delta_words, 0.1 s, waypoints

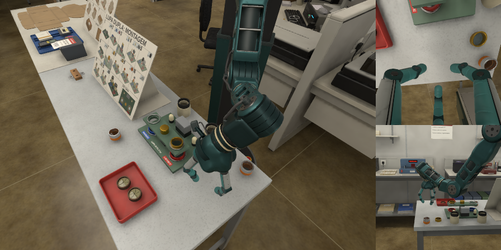R 66 500 278, -1 100 -1, 100 1 -1, 57, tips 0 -37 152, 32 18 152, -31 18 152. Base. Camera 588, 1 73 69, 100 -1 0

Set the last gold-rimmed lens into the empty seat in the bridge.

R right 20 away 1 cw 3 close 1t500501500i499500500m500500500 B500500500
